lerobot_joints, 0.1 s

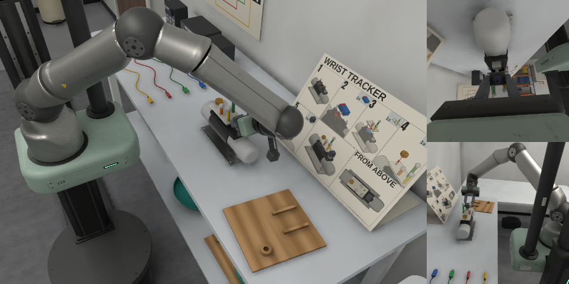R joints -45 49 8 79 34 91 41, 249 477 141, -82 0 -58, 0 -100 0, 33. Torso joints 472. Base. Camera 902 42 776, -65 35 -68, 47 88 0
{"j1.pos": -45.5, "j2.pos": 49.3, "j3.pos": 8.5, "j4.pos": 79.2, "j5.pos": 34.4, "j6.pos": 90.6, "j7.pos": 40.9, "grip.pos": 30, "t1.pos": 472.1, "forward.pos": 0.0, "left.pos": 0.0, "turn_left.pos": 0.0}

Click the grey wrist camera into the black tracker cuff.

{"j1.pos": -45.4, "j2.pos": 49.7, "j3.pos": 8.5, "j4.pos": 79.4, "j5.pos": 34.3, "j6.pos": 90.1, "j7.pos": 40.6, "grip.pos": 21, "t1.pos": 472.1, "forward.pos": 0.0, "left.pos": 0.0, "turn_left.pos": 0.0}
